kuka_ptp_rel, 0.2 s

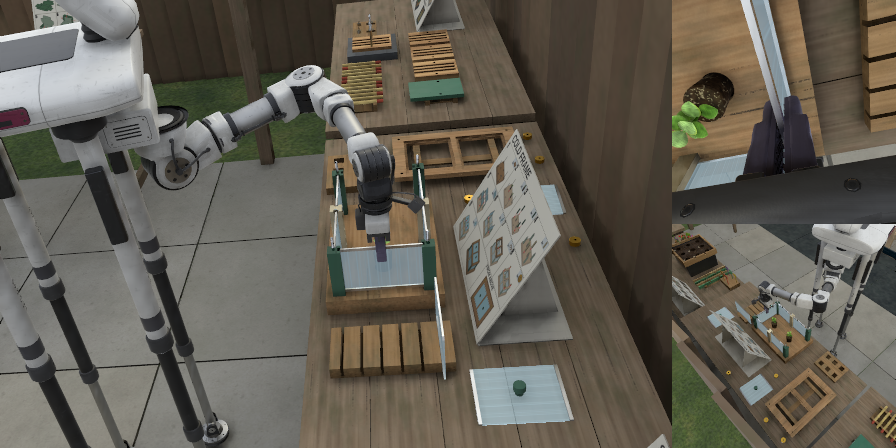R joints -18 101 92 106 80 85 -72, 638 -282 137, 1 0 -100, -26 -96 0, 3. Torso joints 613. Base. Camera 363 -1466 1058, 13 82 -56, 97 -23 -11

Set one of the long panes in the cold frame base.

PTP_REL {A1 0.04, A2 -0.19, A3 0.29, A4 0.00, A5 0.24, A6 -0.21, A7 -0.01}
GRIP(0.0)
